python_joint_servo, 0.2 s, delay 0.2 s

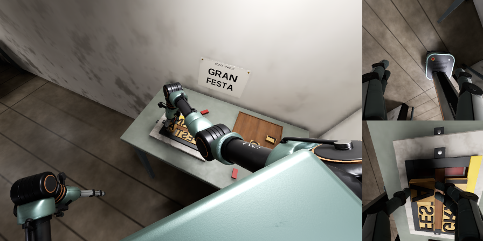R joints 37 -3 49 4 -90 53, 583 -178 952, -8 11 -99, 62 -77 -14, 45, tips 0 -31 145, 12 31 146, -12 31 146. L joints -8 12 118 13 -109 96, 363 280 1001, 0 0 -100, 0 -100 0, 126, tips 0 75 145, 12 -74 147, -12 -74 147. Torso joints 924. Base. Camera 121 -29 1676, 53 -24 -81, -41 -91 0
right.servo_j([0.650, -0.060, 0.851, 0.069, -1.579, 0.928])
right.gripper.move(0.045)
right.move_thumb(0.000, -0.031, 0.145)
right.move_index(0.012, 0.031, 0.146)
right.move_middle(-0.012, 0.031, 0.146)
left.servo_j([-0.147, 0.215, 2.066, 0.224, -1.908, 1.677])
left.gripper.move(0.126)
left.move_thumb(0.000, 0.075, 0.145)
left.move_index(0.012, -0.074, 0.147)
left.move_middle(-0.012, -0.074, 0.147)
torso.move(0.924)
base.move(0.000, 0.000, 0.000)

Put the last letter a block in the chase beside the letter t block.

right.servo_j([0.668, -0.059, 0.774, 0.070, -1.522, 0.915])
right.gripper.move(0.030)
right.move_thumb(0.000, -0.019, 0.142)
right.move_index(0.012, 0.020, 0.144)
right.move_middle(-0.012, 0.020, 0.144)
